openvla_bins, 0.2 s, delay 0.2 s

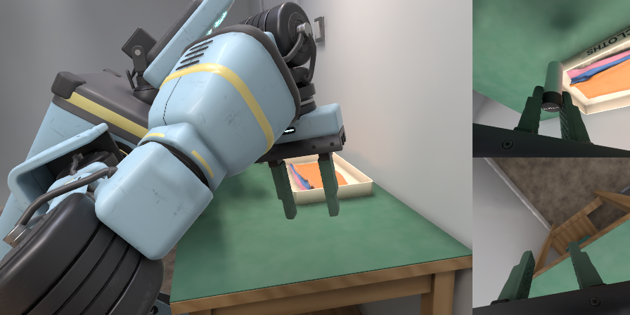R 96 63 442, 25 94 21, -89 14 43, 45. L 69 -36 923, 42 90 -11, 73 -26 63, 22. Base. Camera 1178, -11 -96 -27

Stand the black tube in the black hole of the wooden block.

128 128 128 128 128 128 104 141 118 159 126 105 122 41 128 128 128
